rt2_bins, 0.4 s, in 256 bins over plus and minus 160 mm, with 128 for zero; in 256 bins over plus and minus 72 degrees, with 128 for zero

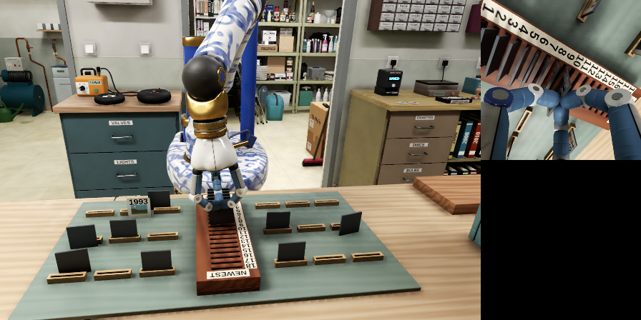R 507 -1 85, 6 10 -99, 100 -2 6, 2, tips 0 -11 132, 6 4 132, -7 4 132. Base. Camera 1072 -52 414, -92 15 -37, 15 99 2

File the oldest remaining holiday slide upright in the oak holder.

0 128 129 118 120 128 128 255 128 128 128 127 129 127 128 127 129 128 128 128
